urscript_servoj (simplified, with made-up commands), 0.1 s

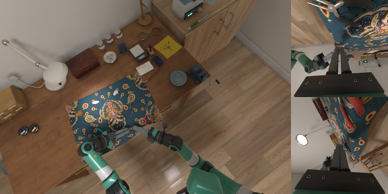R joints -21 24 101 -155 51 99, 523 82 800, 75 63 -22, -47 26 -85, 0. L joints 12 70 36 -130 106 97, 533 135 807, 6 -74 -67, 100 8 0, 6. Torso joints 95. Base. Camera 359 4 1697, 32 -7 -95, -47 -88 -10
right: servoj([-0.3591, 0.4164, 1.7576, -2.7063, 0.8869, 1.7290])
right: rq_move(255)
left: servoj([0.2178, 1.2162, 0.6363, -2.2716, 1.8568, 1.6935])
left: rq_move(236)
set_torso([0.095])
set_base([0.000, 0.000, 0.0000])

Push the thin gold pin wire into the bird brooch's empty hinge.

right: servoj([-0.3623, 0.4212, 1.7489, -2.7079, 0.8818, 1.7299])
left: rq_move(244)
